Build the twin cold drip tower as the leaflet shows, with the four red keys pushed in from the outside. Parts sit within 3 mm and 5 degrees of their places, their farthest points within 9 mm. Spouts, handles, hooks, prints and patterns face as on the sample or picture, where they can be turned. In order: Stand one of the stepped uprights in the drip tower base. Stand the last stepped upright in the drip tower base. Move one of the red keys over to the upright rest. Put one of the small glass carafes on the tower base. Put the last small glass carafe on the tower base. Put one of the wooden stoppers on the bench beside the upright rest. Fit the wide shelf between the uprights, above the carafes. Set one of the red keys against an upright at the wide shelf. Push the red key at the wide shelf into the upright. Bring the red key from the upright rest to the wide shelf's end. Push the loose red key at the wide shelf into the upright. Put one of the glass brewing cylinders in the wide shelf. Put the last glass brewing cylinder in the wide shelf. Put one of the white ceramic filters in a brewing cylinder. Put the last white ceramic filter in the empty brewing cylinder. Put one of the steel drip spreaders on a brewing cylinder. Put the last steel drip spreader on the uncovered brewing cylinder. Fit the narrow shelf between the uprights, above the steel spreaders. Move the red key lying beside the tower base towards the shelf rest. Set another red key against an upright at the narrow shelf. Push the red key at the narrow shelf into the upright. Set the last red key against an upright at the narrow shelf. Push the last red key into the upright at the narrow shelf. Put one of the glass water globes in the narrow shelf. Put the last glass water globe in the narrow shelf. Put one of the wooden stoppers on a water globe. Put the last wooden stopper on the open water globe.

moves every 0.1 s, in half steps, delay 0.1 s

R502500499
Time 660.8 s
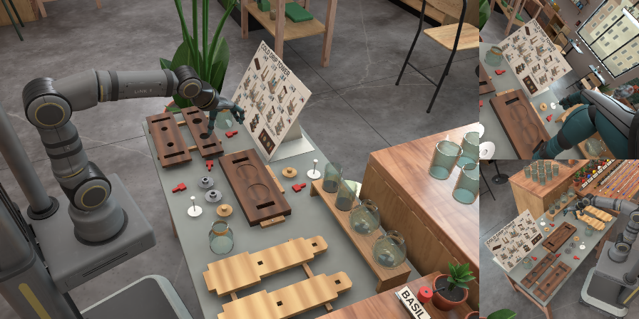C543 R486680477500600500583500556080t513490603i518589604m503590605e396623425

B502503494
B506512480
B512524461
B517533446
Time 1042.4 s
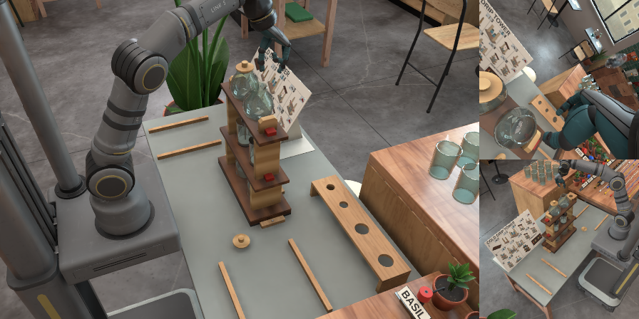C543 R519636474476594477592529527022t513516604i513564605m505536562e449603425

R529576401510486543500
R521588403513484541500
R510600408519482535500
R500606414523480531500
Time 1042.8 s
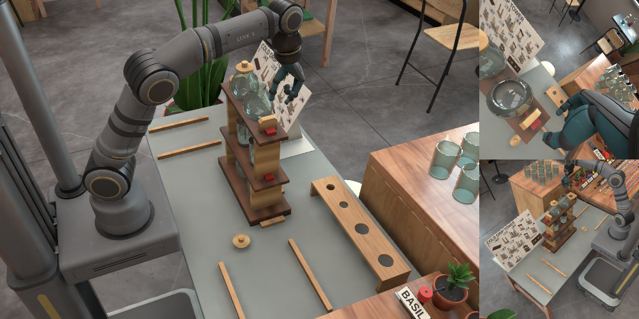C543 R523651455453586480577551540022t513516604i513564605m505536562e457606416

R488612421527476521500
R479614429528474511500
R469612437529470501500
R464610447528468493500
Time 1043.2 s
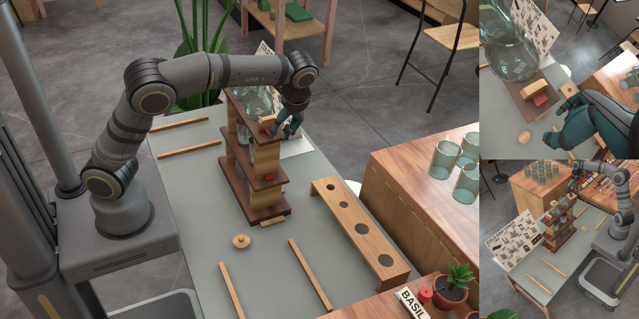C543 R520668444447584486566551556022t513516604i513564605m505536562e456605410

R459610455526466485500
R455612459523468477500e474492464
R451612464519470470500
R448612468516474465500
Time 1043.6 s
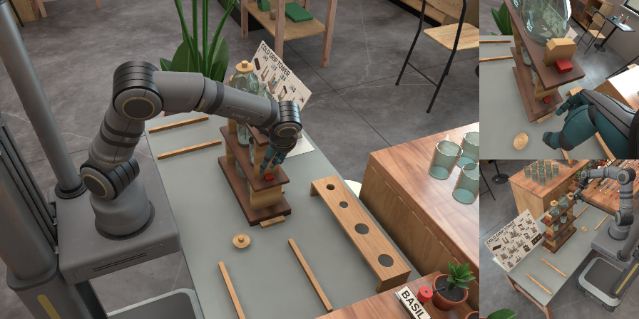C543 R513690436460591491556532576022t513516604i513564605m505536562e451604402

R447612473515474463500
R446614476514476461500
R445618479512476462500
R445622482512478465500
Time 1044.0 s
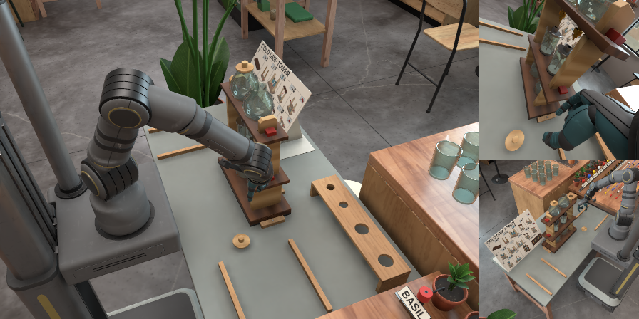C543 R505707432480598494551515585022t513516604i513564605m505536562e449604397

R451624488510482471500
R458624492509486476500
R472614496504490484500
R481600500
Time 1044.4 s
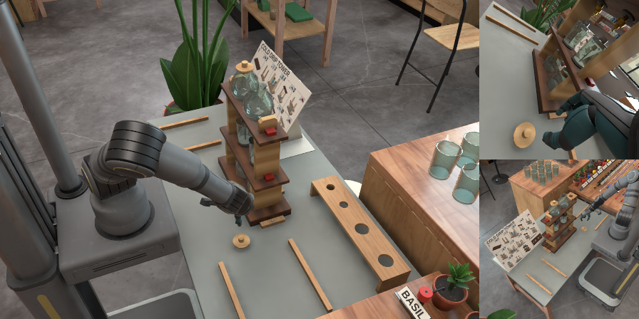C543 R497729430497600499543502590022t513516604i513564605m505536562e454616377

R493574500500498496500
R497550499
R500526500
hold
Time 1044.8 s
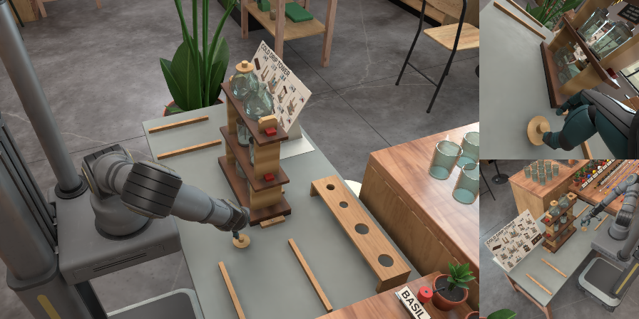C543 R496742430500600500542500591022t513516604i513564605m505536562e460632367

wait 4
R500500500
hold
hold
R499508503
R499518503
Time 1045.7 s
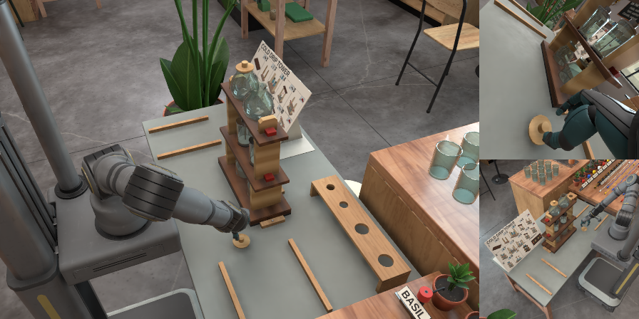C543 R496742430500600500542501591022t513516604i513564605m505536562e460632367

R501530502
R500534500
R500532500502500499500
R500526500
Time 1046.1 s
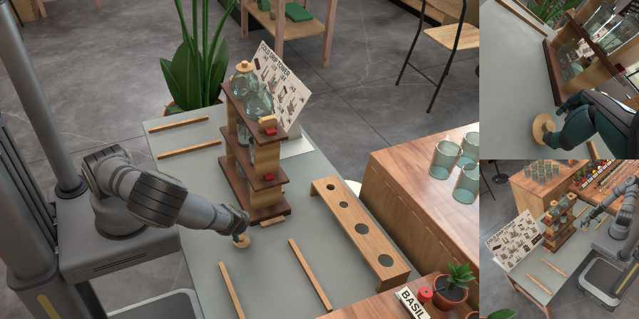C543 R496746431500600500542500591022t513516604i513564605m505536562e462636366

R500518500
hold
hold
Rt500502500i500498500
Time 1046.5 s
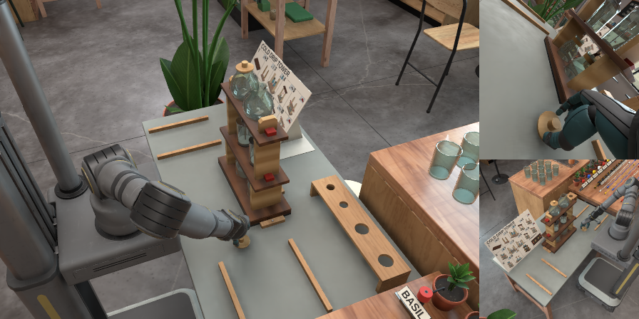C543 R495750430500600500542500591022t513516604i513564605m505536562e463641364

Rt500504500i500496500
hold
Rt500504500i500496500
Ri500496500
Rt500503500i500496500
Ri500496500
Rt500503500i500496500
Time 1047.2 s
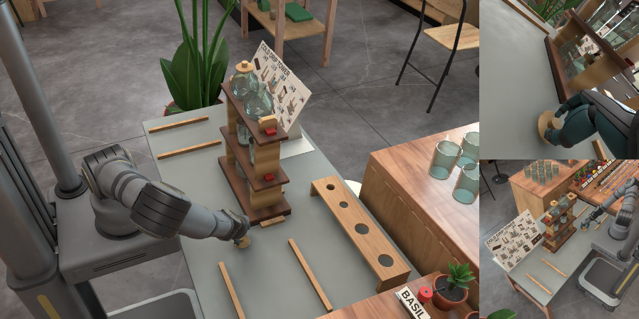C543 R495750430500600500542500591011t513522604i513556605m505536562e463641364

Ri500496500
Rt499503500i500496500
Rt499503500i500496500
Rt499503500i500496500
Rt500501500i500499500
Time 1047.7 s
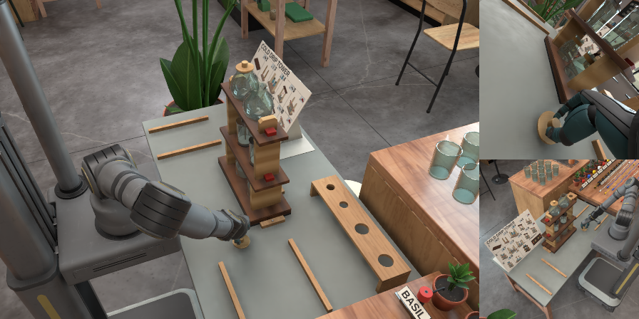C543 R495750430500600500542500591007t513524604i513552606m505536562e463641364

Rt501504499i501495498m500500499
Rt501508498i501491497m500500497
Rt501510497i501490496
Rt501510497m500500497
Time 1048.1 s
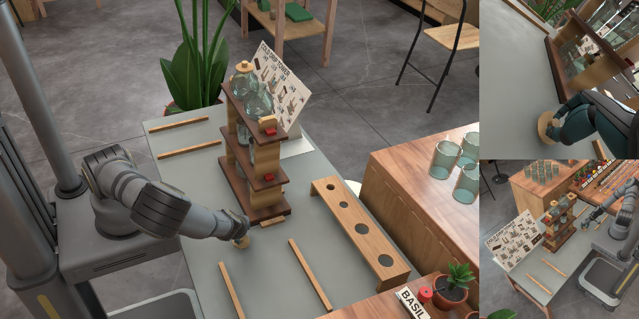C543 R495750430500600500542500591006t513525604i513551605m505536560e463641364

Rt501510497m500500497
R500498500
R500488500m500500497
R503474501
R506450499499496503500
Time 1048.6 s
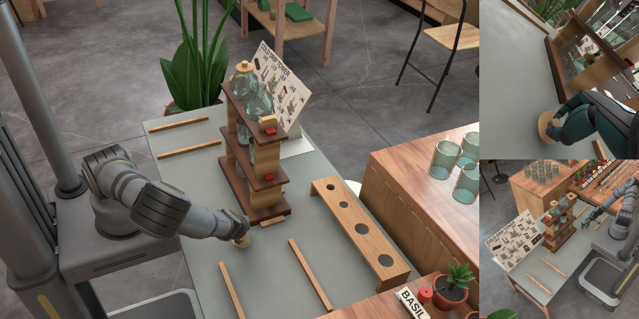C543 R495749430500600500542500591005t513526604i513551605m505537557e463640364

R511426498499492503500m500500498
R520400498499488505500
R530382499498486508500
R535372500497484514500i502491498m500501499
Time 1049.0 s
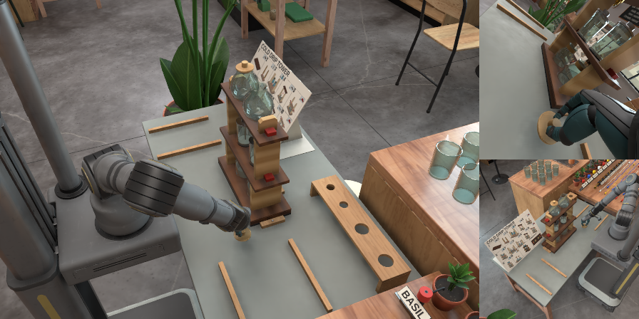C543 R497738430499600500539501592005t513526604i513551605m505537554e460628369

R537368503496482516500
R538366505497482518500
R540366509498480520500
R539366511498480520500
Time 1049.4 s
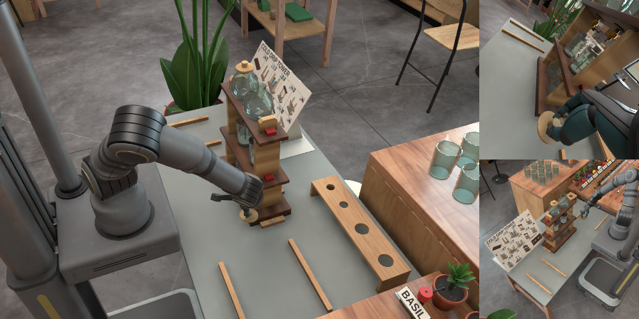C543 R503716430491600497529505596006t513526604i514551605m505538553e454611384

R539368514498480520500
R536368518500480516500
R536368521501480513500
R532368525502478508500
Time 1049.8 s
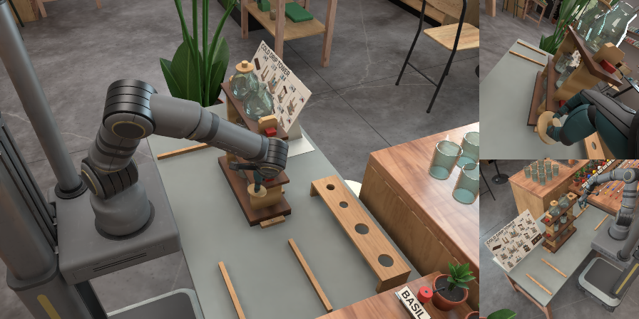C543 R509693432481598494517509598006t513526604i514551605m505538553e451606393

R530368531504478502500
R525370538506478499500
R522370545508478493500
R517374553508480490500
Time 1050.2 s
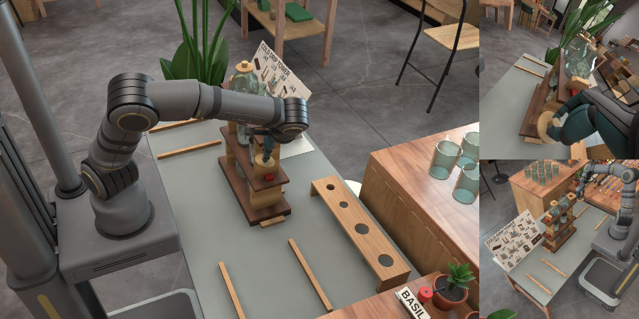C543 R513671438479598493504508600006t513526604i514551605m505538553e452605397

R511378561508484486500
R505384571509488483500
R500390582508492481500
R490400592508494481500
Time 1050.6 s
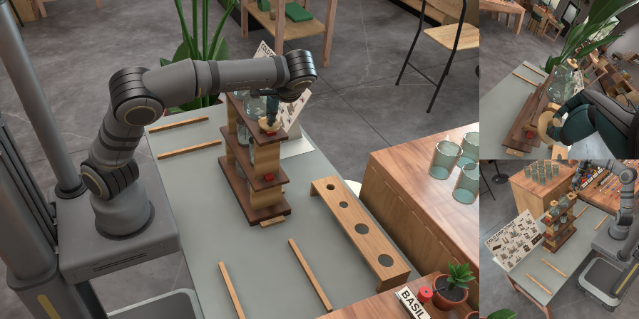C543 R516647449488599496493503600006t513526604i514551605m505538553e452604402

R482416602507496484500
R474440609506496487500t502509498i500490497m500500499
R470466609504496491500
R473500588503498493500
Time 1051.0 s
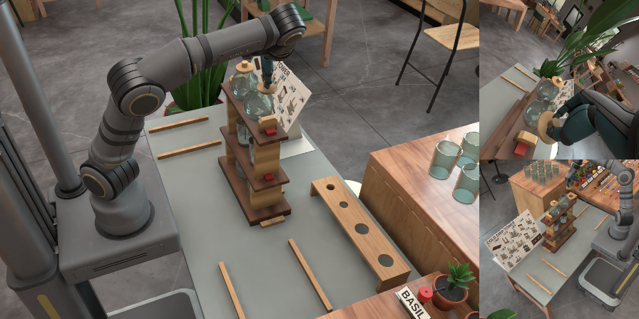C543 R513634467498600499491501600006t513526604i513551605m506538553e451603408

R479528559
R490540527
R496536509
R501522502
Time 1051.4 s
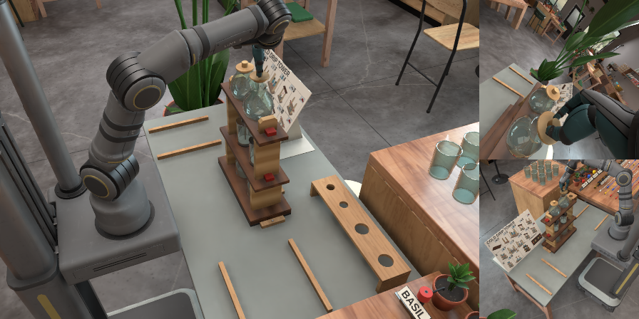C543 R509638477500600500490500600006t514526604i513551605m506538552e450602409

hold
hold
hold
R501502497503500501500
R501504497504500500500
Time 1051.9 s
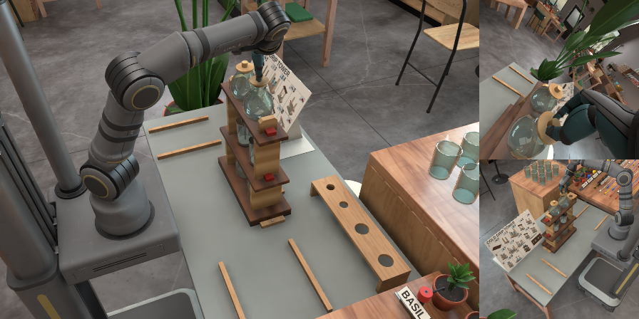C543 R510640477500600500490500600006t514526604i513551605m506538552e450602409

R499508498504500500500
R499510498504500500500
R500512500
R502514499
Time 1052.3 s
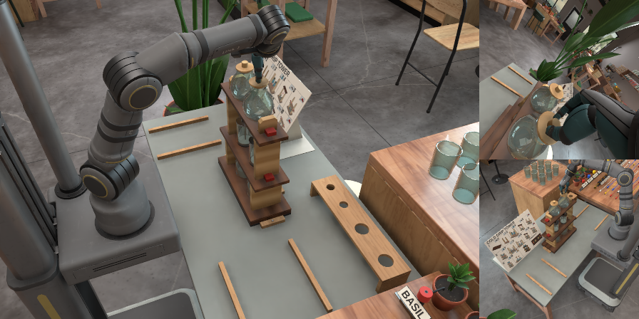C543 R509641477500600502490498599006t514526604i513551605m506538552e449602409

R502512499
R502510499
hold
hold
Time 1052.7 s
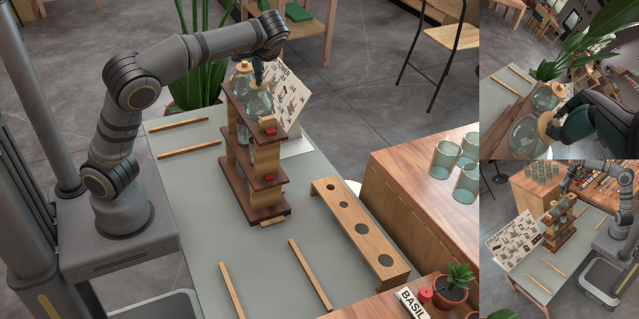C543 R509643477500600503490497599006t514526604i513551605m506538552e449602408

hold
hold
Rt501505499i501495499
Rt499500500i500499500
Rt500499500i500501500
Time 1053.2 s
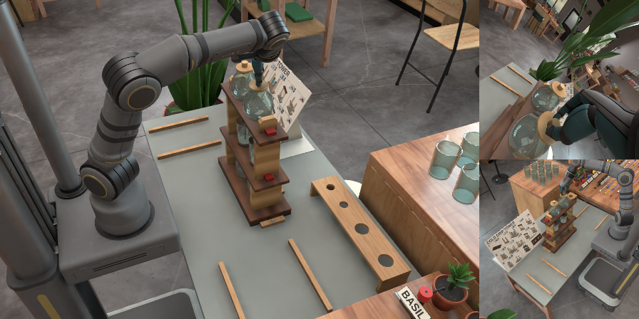C543 R509644477500600503490497599006t514525604i513551606m506538552e449602408

Rt500498500i500501500
Rt501498500i500502500
Rt500497500i500503500
Rt500496500i500506500m500499504
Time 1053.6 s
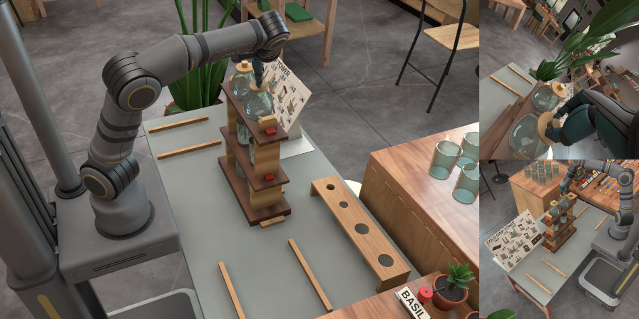C543 R509644477500600503490497599010t514522604i513554606m506538552e449602408

Rm500499503
Rm500499507
hold
Rm500500505
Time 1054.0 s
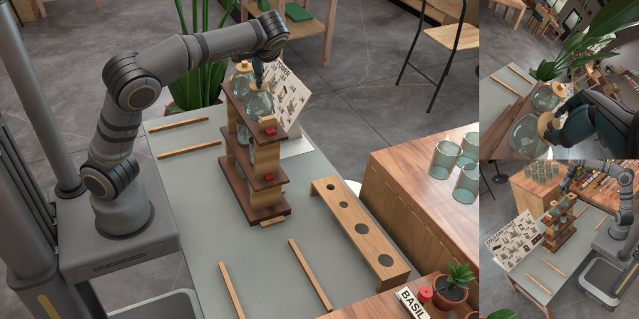C543 R509644477500600503490497599015t513520604i513559606m506536559e449602408

Rt499500500m500500502
R501496497m500500502
R501488497
R498472497
R491452493
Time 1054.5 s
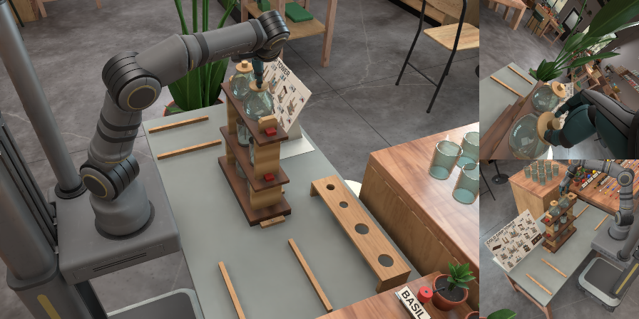C543 R509643477500600503490497599015t513519604i513559606m506536561e449602408

R479434485498500501500
R464422470
R451422462
R448430459
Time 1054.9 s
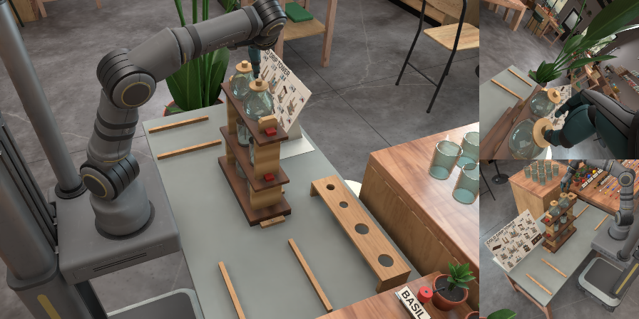C543 R506633475500600503490497600015t512519604i513559606m506536562e445600409

R457448467502500499500
R470466476
R482482485
hold
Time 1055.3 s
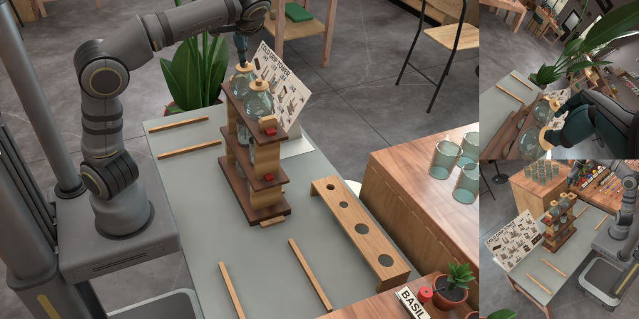C543 R498623469501600503491497600015t512519604i513559606m506536562e433597414

hold
hold
hold
hold
hold
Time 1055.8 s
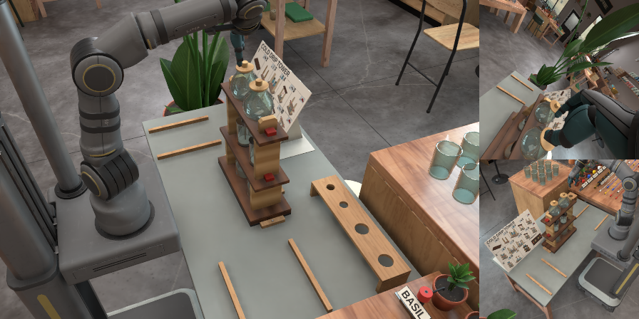C543 R497622468500600503490497599015t512519604i513559606m506536562e432597415

R503498498
hold
hold
hold
hold
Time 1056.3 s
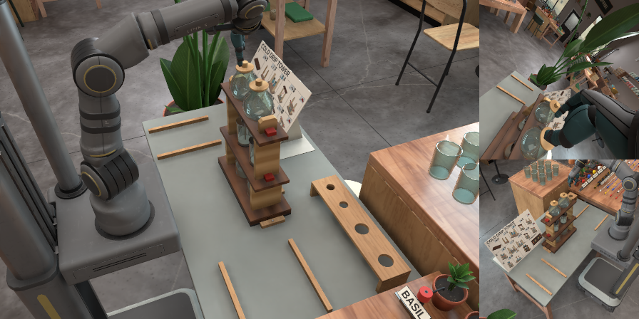C543 R497622468500600503490497599015t512519604i513559606m506536562e433597414

hold
hold
hold
hold
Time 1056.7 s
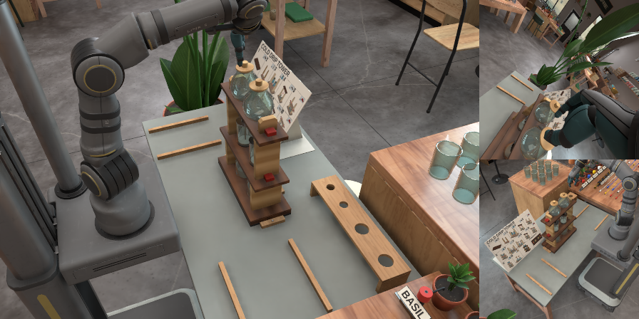C543 R497622468500600503490497599015t512519604i513559606m506536562e433597414

hold
hold
hold
hold
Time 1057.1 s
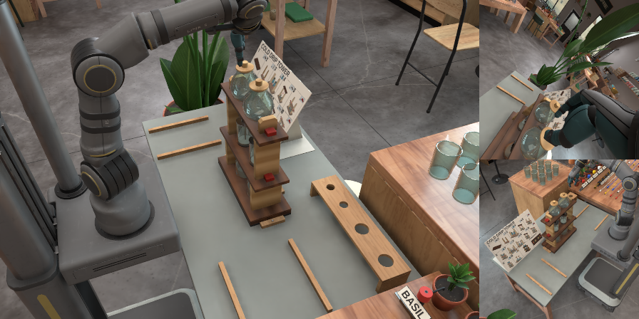C543 R497622468500600503490497599015t512519604i513559606m506536562e433597414

done
